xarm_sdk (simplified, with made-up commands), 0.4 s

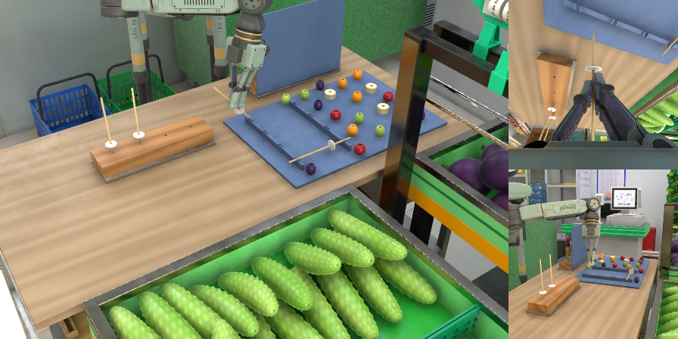R 749 120 139, 23 -25 -94, 75 66 1, 3. Base. Camera 2050 -5 934, -78 10 -61, 14 99 -1
arm.set_servo_cartesian([749.0, 120.3, 139.5, 179.6, 19.6, 131.2])
arm.set_gripper_position(23)
base.move(0.0, 0.0, 0.0)

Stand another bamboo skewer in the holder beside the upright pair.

arm.set_servo_cartesian([739.4, 22.3, 161.3, 179.8, 50.3, 141.5])
arm.set_gripper_position(0)
